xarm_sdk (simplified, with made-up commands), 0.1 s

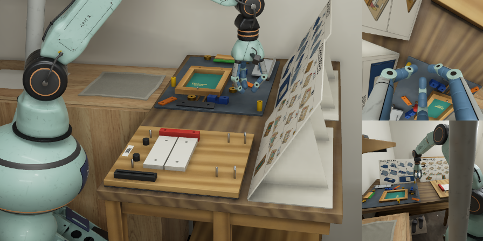R 532 21 97, -1 -1 -100, -89 46 0, 24, tips 0 -20 146, 17 10 147, -17 10 146. Base. Camera 150 -1589 766, 10 90 -42, 99 -13 -3
arm.set_servo_cartesian([531.6, 21.4, 97.3, 179.9, -0.5, -117.3])
arm.set_gripper_position(145)
arm.move_thumb(0.0, -20.2, 146.4)
arm.move_index(17.3, 10.2, 146.8)
arm.move_middle(-17.4, 10.1, 146.3)
base.move(0.0, 0.0, 0.0)

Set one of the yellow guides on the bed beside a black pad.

arm.set_servo_cartesian([568.2, 40.5, 83.5, 180.2, -0.1, -112.1])
arm.set_gripper_position(146)
arm.move_thumb(0.0, -20.3, 146.3)
arm.move_index(17.3, 10.3, 146.8)
arm.move_middle(-17.6, 10.1, 146.2)
